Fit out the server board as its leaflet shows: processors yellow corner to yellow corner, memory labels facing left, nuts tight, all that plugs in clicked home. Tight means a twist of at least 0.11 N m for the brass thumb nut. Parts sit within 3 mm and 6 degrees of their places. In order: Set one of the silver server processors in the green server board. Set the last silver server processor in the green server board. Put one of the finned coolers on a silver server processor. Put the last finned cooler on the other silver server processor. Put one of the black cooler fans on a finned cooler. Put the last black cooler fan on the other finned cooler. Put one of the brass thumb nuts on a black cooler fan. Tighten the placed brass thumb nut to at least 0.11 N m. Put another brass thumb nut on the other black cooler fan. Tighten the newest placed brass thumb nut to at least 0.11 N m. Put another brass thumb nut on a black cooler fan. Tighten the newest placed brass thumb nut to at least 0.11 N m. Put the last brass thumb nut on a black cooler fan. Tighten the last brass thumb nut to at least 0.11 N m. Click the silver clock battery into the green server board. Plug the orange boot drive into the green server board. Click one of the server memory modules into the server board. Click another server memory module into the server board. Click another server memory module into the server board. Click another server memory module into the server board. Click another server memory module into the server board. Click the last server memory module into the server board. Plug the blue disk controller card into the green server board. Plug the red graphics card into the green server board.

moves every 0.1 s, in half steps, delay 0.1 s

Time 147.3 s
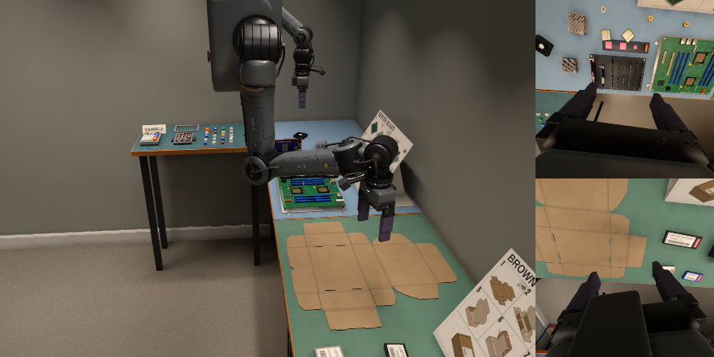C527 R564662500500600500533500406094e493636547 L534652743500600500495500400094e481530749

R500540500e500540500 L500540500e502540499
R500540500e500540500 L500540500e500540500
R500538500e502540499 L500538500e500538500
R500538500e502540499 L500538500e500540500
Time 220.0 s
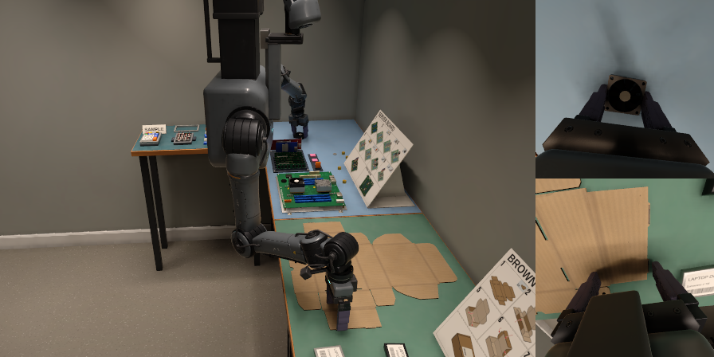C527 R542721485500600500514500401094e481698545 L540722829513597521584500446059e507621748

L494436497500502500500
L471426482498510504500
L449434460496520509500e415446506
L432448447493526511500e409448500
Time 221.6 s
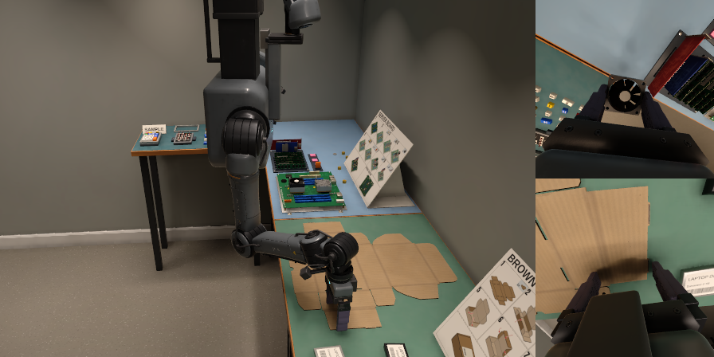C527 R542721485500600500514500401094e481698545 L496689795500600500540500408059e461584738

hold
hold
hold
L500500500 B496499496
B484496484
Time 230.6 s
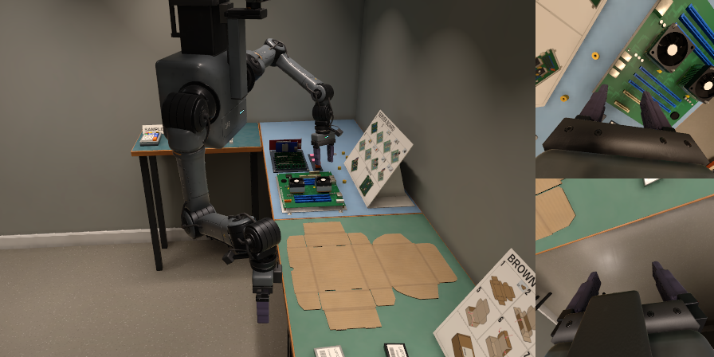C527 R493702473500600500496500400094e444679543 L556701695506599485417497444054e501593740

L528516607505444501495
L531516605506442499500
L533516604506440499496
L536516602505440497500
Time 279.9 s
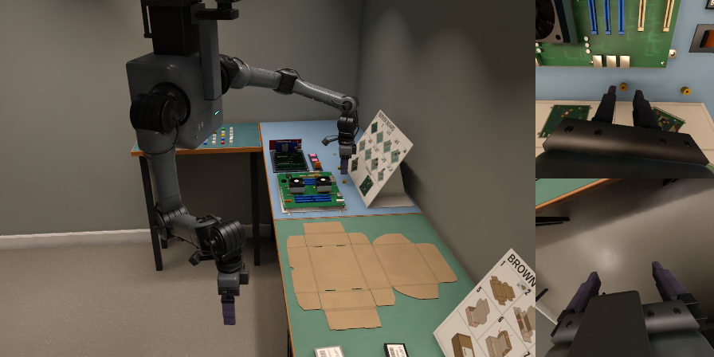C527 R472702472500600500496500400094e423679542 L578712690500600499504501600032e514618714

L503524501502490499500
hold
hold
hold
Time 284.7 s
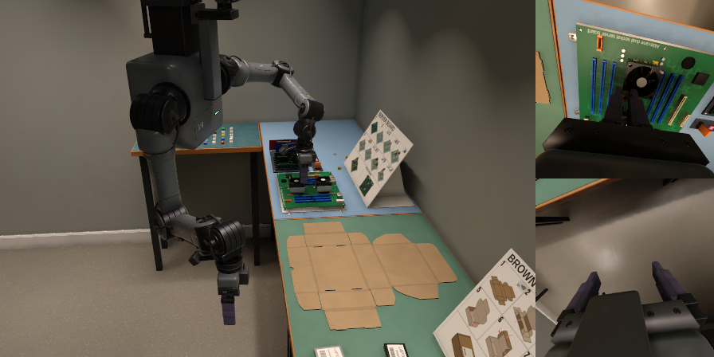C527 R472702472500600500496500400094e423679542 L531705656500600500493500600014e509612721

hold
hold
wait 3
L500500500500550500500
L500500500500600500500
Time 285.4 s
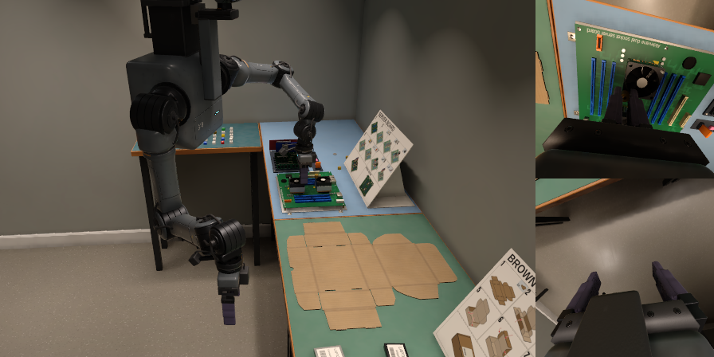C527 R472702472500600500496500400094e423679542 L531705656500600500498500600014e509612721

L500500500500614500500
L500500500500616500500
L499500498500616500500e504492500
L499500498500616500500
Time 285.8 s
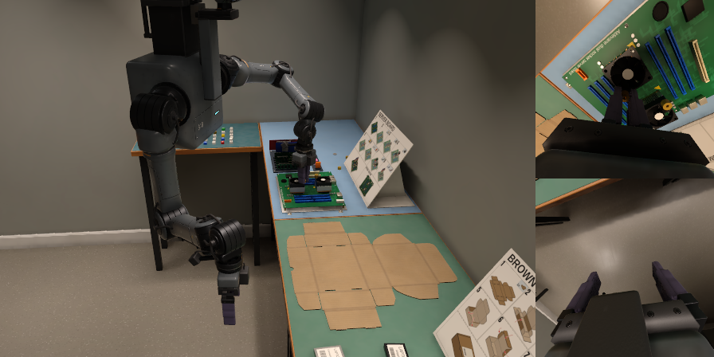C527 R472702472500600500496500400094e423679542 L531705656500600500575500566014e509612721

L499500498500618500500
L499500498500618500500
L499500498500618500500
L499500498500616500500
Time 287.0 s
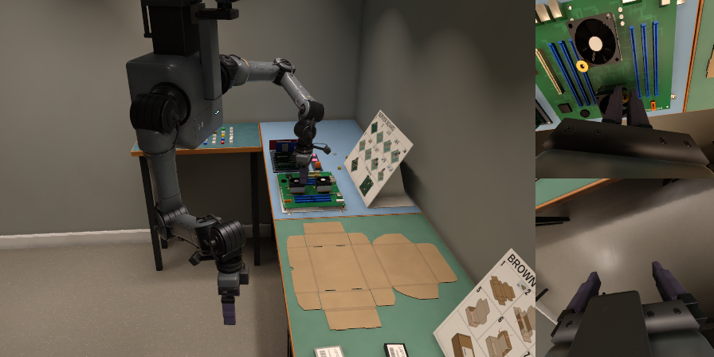C527 R472702472500600500496500400094e423679542 L532705656500600500451500413014e511608720

L496500500500618500500
L498500501501618502500
L498500501501616502500
L498500501500616500500
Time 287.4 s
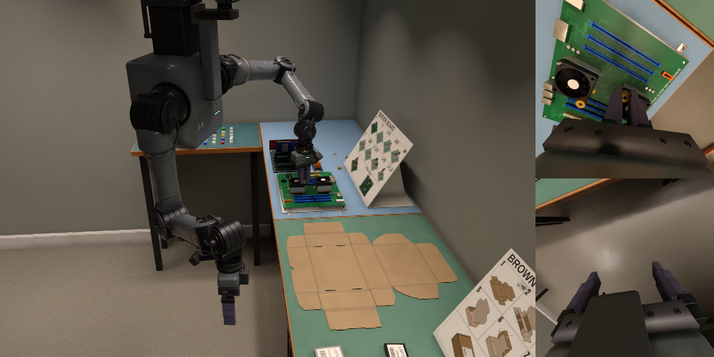C527 R472702472500600500496500400094e423679542 L531705656500600500404500473014e511608720

L498500501500618500500
L498498501500618500500e503492498
L498498501500616500500
L498498501500608500510
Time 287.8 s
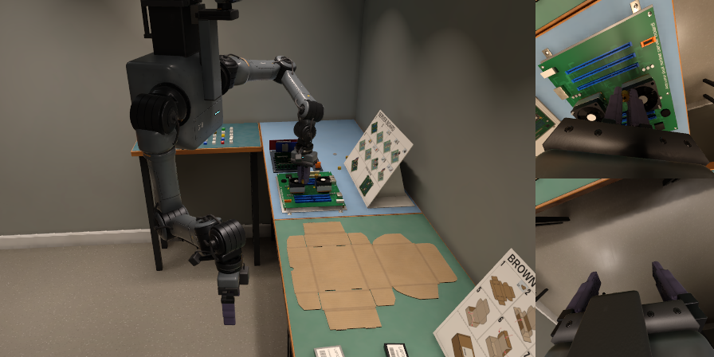C527 R472702472500600500496500400094e423679542 L531705656500600500419500558014e512607720

L498498501500568500509
L498498501500524500500
hold
hold
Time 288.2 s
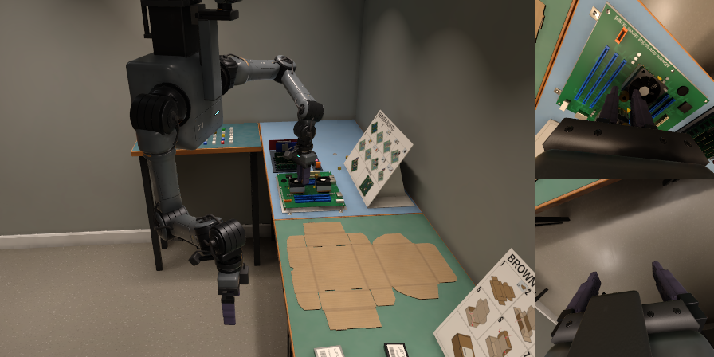C527 R472702472500600500496500400094e423679541 L531705656500600500449500586024e512606720

L502500499
hold
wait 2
L500500500500454500500
L500500500500408500500
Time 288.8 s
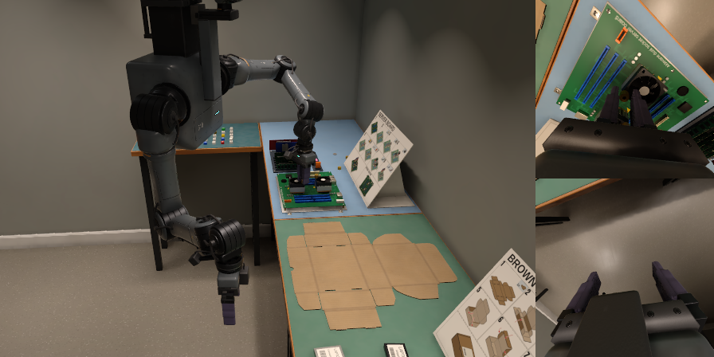C527 R472702472500600500496500400094e423679541 L531705656500600500449500586023e512606720

L500500500500392500500e500500500
L500500500500390500500
L502500499500390500500
L500500500500390500500
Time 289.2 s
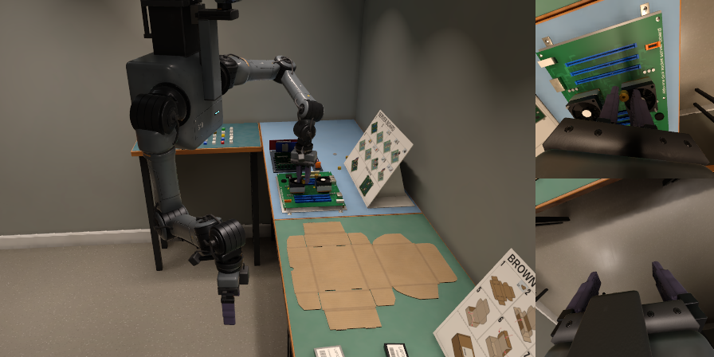C527 R472702472500600500496500400094e423679542 L531705656500600500404500527023e511607720

L498500501500392500500
L500500500500390500500
L500502500500390500500e502498499
L502500499500392500500
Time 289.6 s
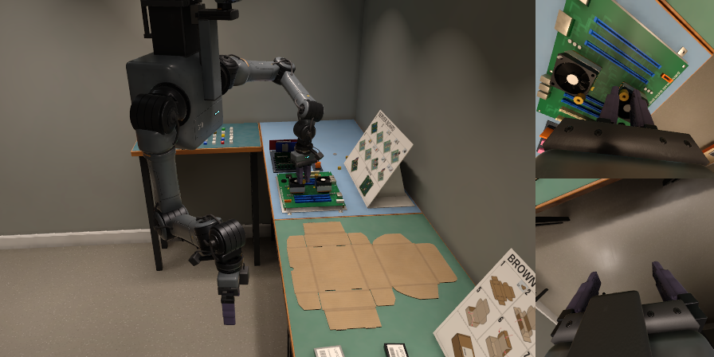C527 R472702472500600500496500400094e423679542 L531705656500600500416500446023e511608720

L502498499500390500500
L498500501500390500500
L500500500500392500500
L498500501500392500500
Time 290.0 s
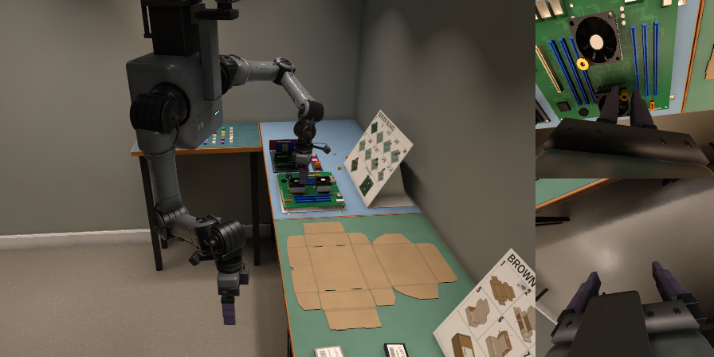C527 R472702472500600500496500400094e423679542 L531705656500600500484500401023e511609720

L500500500500390500500
L500500500500390500500e501496502
L500500500500390500500
L500500500500390500500
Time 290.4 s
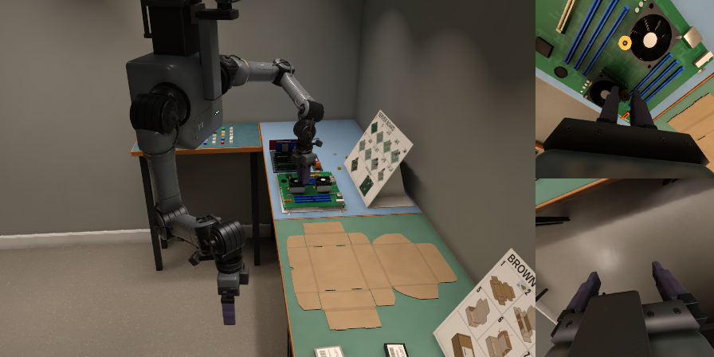C527 R472702472500600500496500400094e423679542 L531705656500600500562500422023e510609721

L500502500500392500500
L500500500500392500500
L500500500498390501500
L500500500498390501500
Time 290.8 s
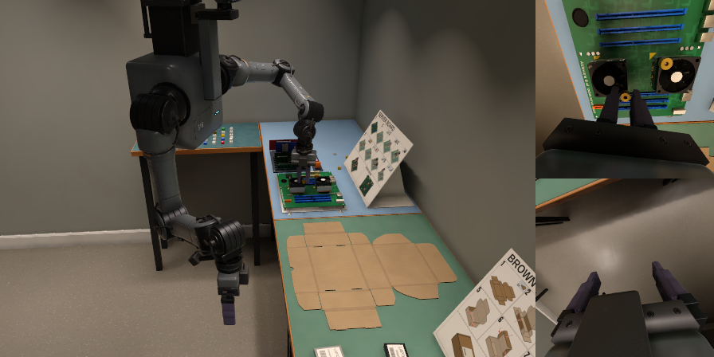C527 R472702472500600500496500400094e423679542 L531705656500600500600500493023e510610721

L500500500500390500500e502498499
L500500500500390500500
L502498499500390500500
L500500500501398502486
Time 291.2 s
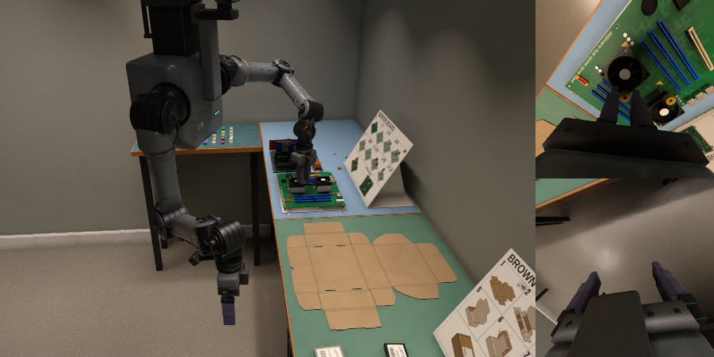C527 R472702472500600500496500400094e423679542 L531705656500600500571500570023e509611721

L500500500500438500500
L500500500500478500500
hold
hold
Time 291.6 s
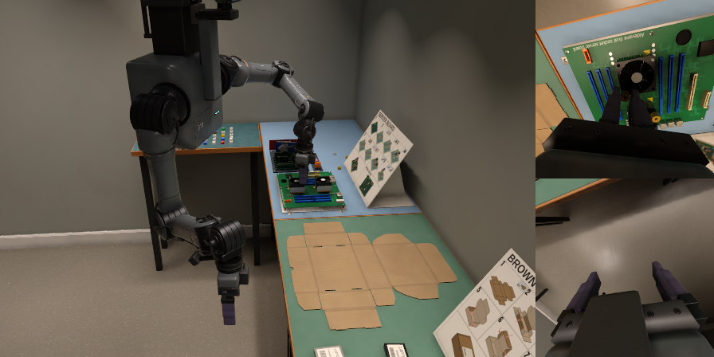C527 R472702472500600500496500400094e423679542 L531705656500600500530500596015e509612721

hold
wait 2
L500500500500548500500
L500500500500594500500
L499500498500608500500
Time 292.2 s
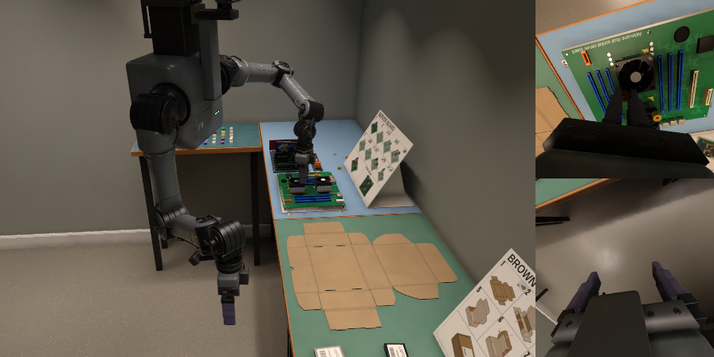C527 R472702472500600500496500400094e423679542 L531705656500600500543500590014e509612721

L499500498500608500500e504490500
L499500498500610500500
L499500498500610500500
L499500498500610500500
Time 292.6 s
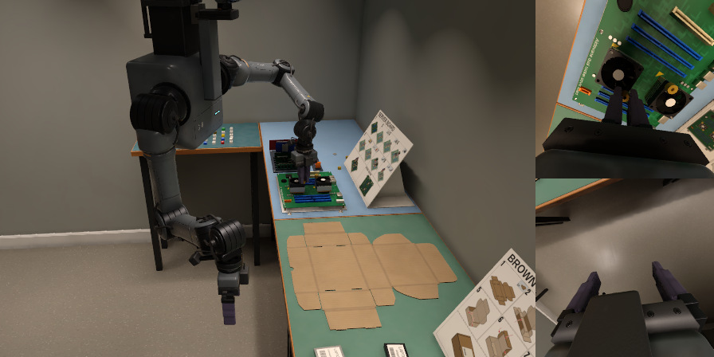C527 R472702472500600500496500400094e423679542 L531705656500600500596500529014e510610721

L499500498500610500500
L499500498500610500500
L497500499500608500500
L497500499500608500500e503490501
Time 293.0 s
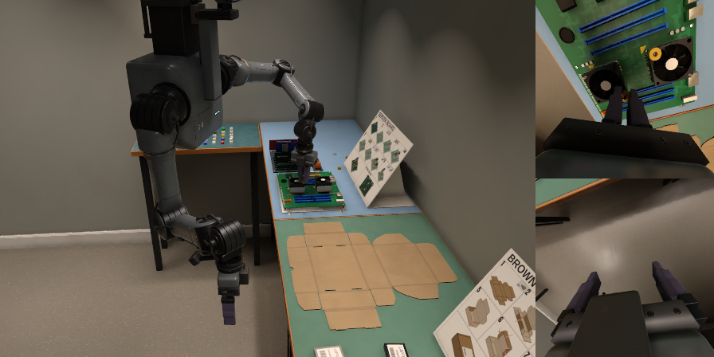C527 R472702472500600500496500400094e423679542 L531705656500600500585500448014e510610721

L497500499500610500500
L497500499500610500500
L497500499500610500500
L497500499501610502500
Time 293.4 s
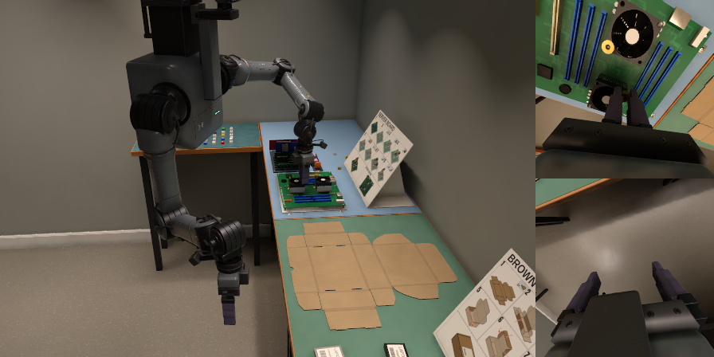C527 R472702472500600500496500400094e423679542 L532705656500600500519500402014e510609721

L496500500501610502500
L496500500500610500500e501492502
L496500500500610500500
L496500500500610500500
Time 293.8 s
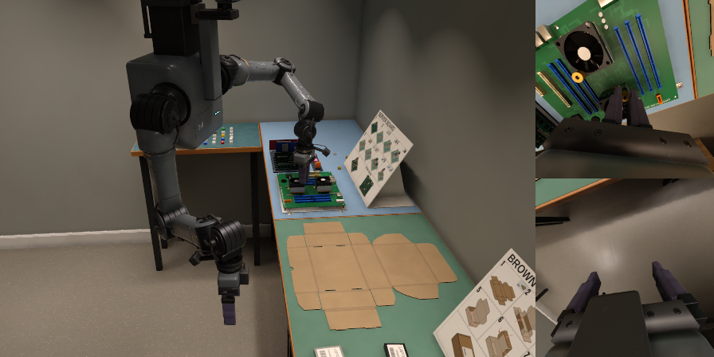C527 R473702472500600500496500400094e423679542 L532705656500600500439500420014e511608720

L497500502501610502500
L497500502501610502500
L498500501500608500500e505488497
L498500501500608500500
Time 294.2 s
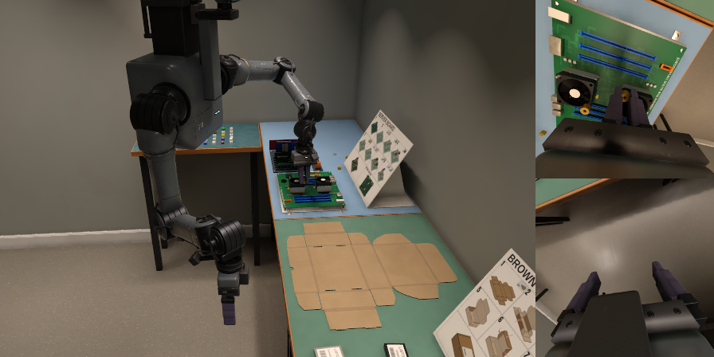C527 R472702472500600500496500400094e423679542 L531705656500600500400500492014e511608720

L498500501500610500500
L498500501500610500500
L498500501500602500510
L498500501500564500509
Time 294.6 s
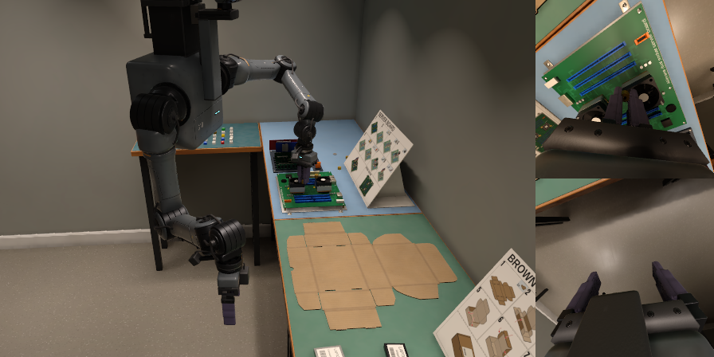C527 R472702472500600500496500400094e423679542 L531705656500600500427500569014e512606720

hold
hold
hold
hold
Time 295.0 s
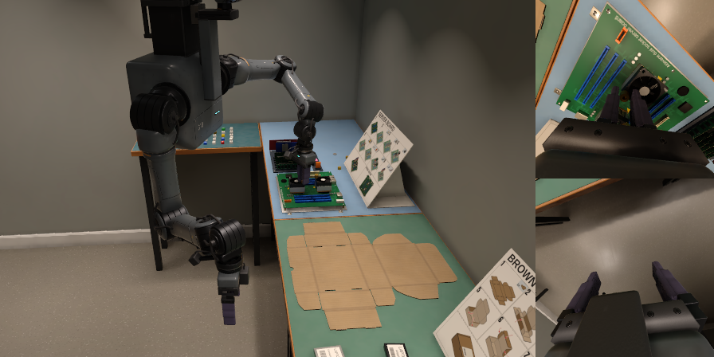C527 R472702472500600500496500400094e423679542 L531705656500600500449500586023e512606720

hold
hold
L502500499500454500500
L502500499500408500500
L500500500500392500500
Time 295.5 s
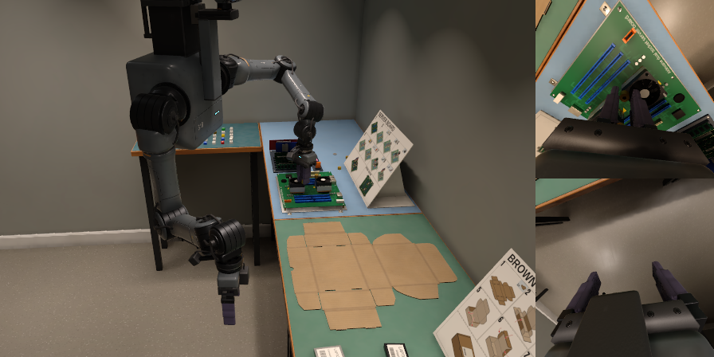C527 R472702472500600500496500400094e423679542 L531705656500600500430500571023e512606720

L501500502500390500500e500498500
L500500500500390500500
L500498500500390500500
L500500500500390500500
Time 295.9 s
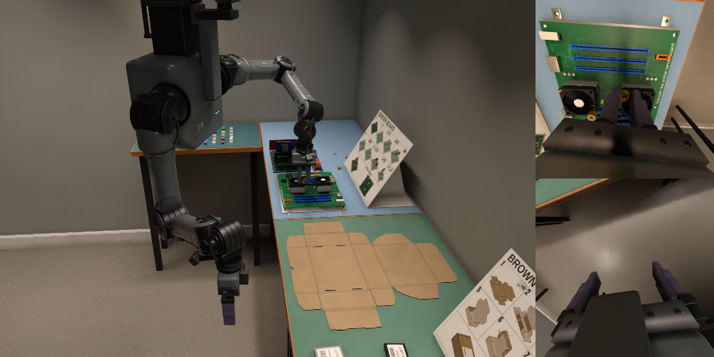C527 R472702472500600500496500400094e423679542 L531705656500600500400500496023e511607720

L500500500501392502500
L500500500500392500500
L500500500500390500500
L500500500500390500500e500500500
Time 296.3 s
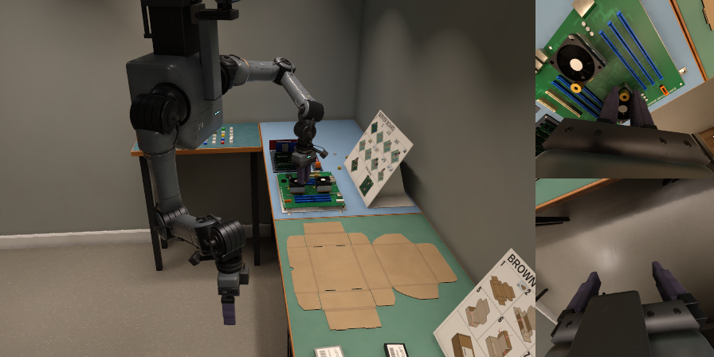C527 R472702472500600500496500400094e423679542 L531705656500600500436500423023e511608720

L500500500500390500500
L502500499500390500500
L498500501500390500500
L500500500500392500500
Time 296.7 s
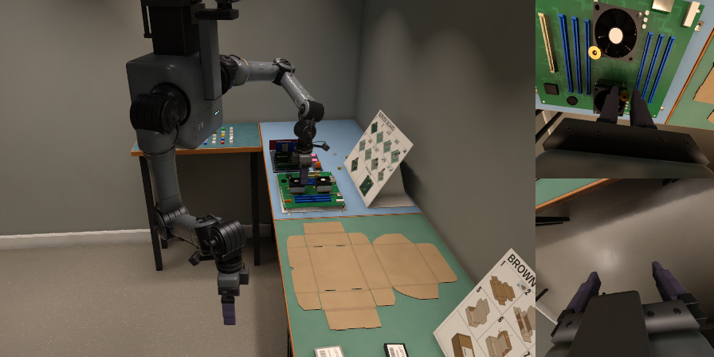C527 R472702472500600500496500400094e423679542 L531705656500600500515500401023e510609720

L500500500500392500500e502500496
L500500500500390500500
L500500500500390500500
L500500500501390502500
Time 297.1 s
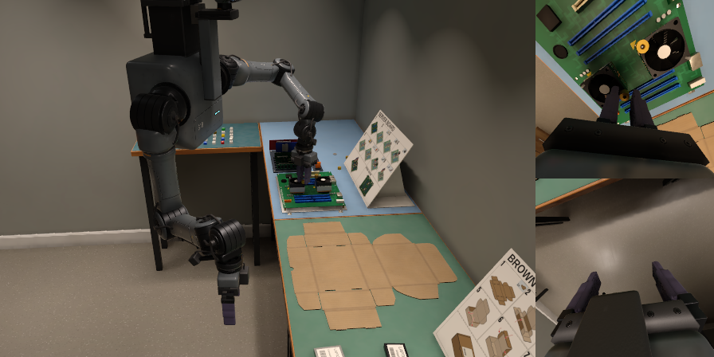C527 R472702472500600500496500400094e423679542 L531705656500600500583500445023e510609721

L500500500500390500500
L500500500500390500500
L500500500500392500500e501496502
L502500499500392500500
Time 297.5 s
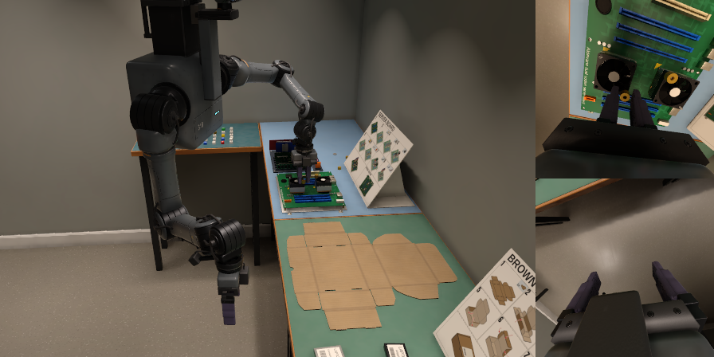C527 R472702472500600500496500400094e423679542 L531705656500600500594500535023e510611721

L502500499500390500500
L498500501500390500500
L500500500500398500486
L500500500500438500500
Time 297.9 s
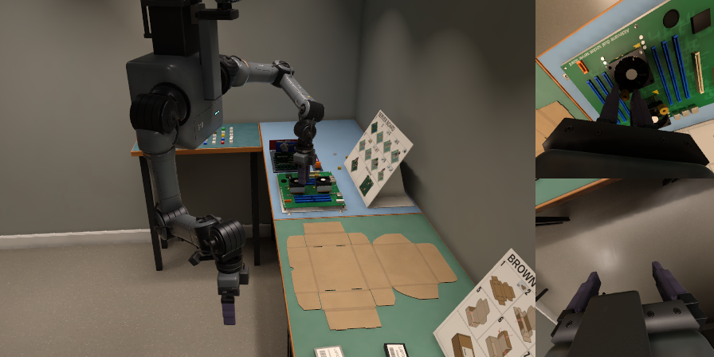C527 R472702472500600500496500400094e423679542 L531705656500600500547500588023e510611721

L500500500500478500500
L500500500
hold
hold
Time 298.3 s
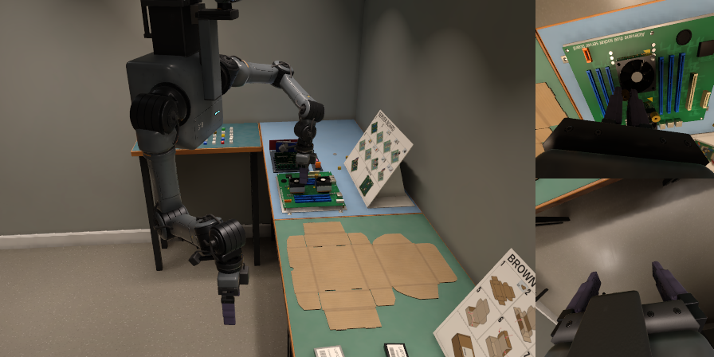C527 R472702472500600500496500400094e423679542 L531705656500600500529500596014e509612721

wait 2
L500500500500548500500
L500500500500594500500
L500500500500608500500e503492501
L500500500500608500500
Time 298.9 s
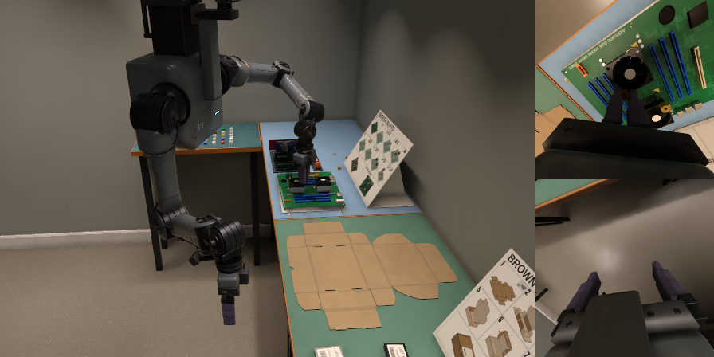C527 R472702472500600500496500400094e423679542 L531705656500600500569500573014e509612721

L500500500500610500500
L500500500500610500500
L500500500500610500500
L500500500500610500500e503492501
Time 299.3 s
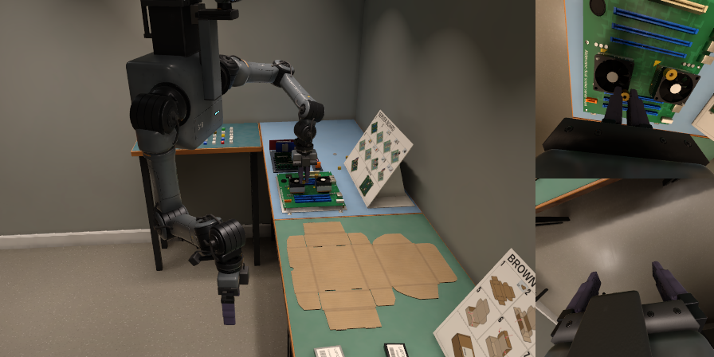C527 R472702472500600500496500400094e423679542 L531705656500600500600500498014e510611721

L500500500500608500500
L500500500500608500500
L500500500500610500500
L500500500500610500500
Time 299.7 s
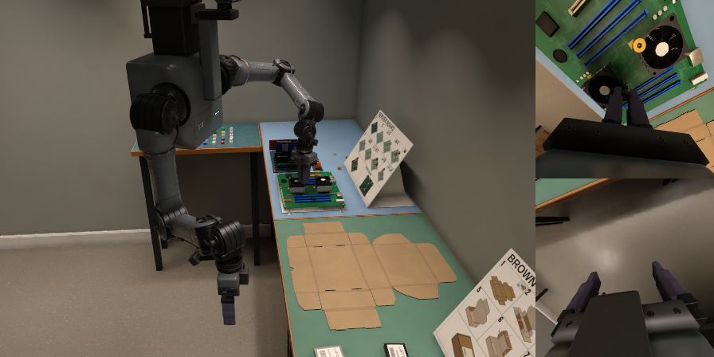C527 R472702472500600500496500400094e423679542 L531705656500600500565500424014e510610720

L500500500500610500500e503492498
L500500500500610500500
L500500500500610500500
L500500500500608500500
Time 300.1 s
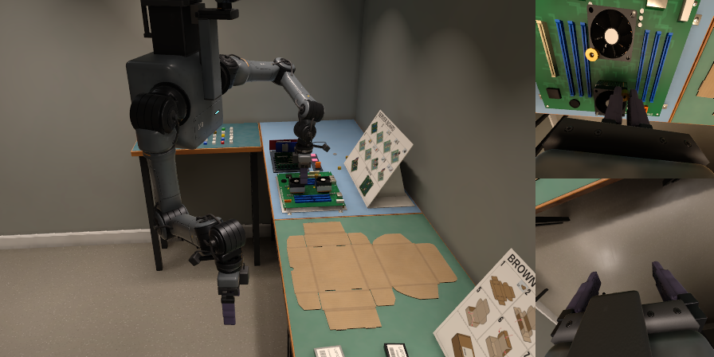C527 R472702472500600500496500400094e423679542 L531705656500600500487500401014e511609720

L502500499500608500500
L502500499500610500500
L502500499500610500500e504490500
L500500500500610500500
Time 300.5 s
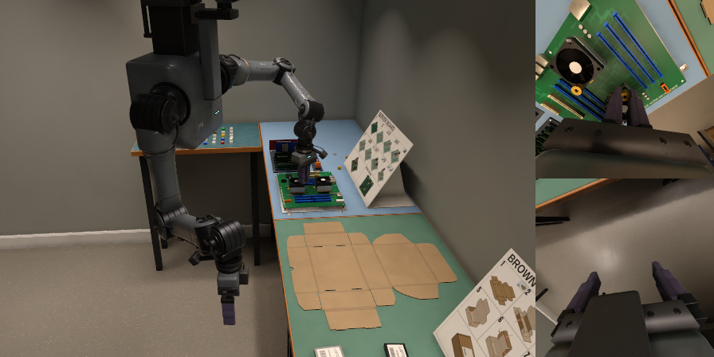C527 R472702472500600500496500400094e423679542 L531705656500600500418500443014e511609720

L500500500500610500500
L500500500500610500500
L500500500500610500500
L499500498500608500500
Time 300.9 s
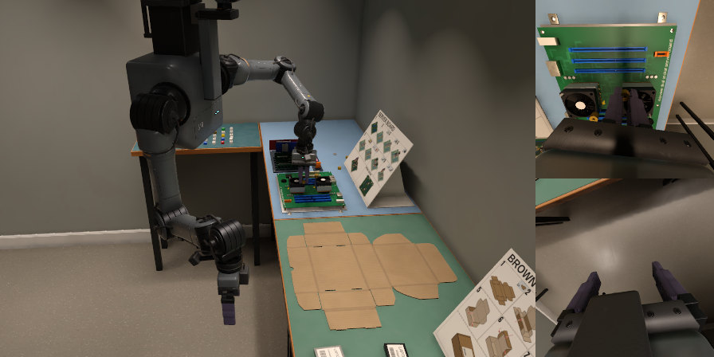C527 R472702472500600500496500400094e423679542 L531705656500600500403500523014e511607720

L499500498500608500500e505492497
L499498498500602500510
L499498498500564500509
L500498500500522500500
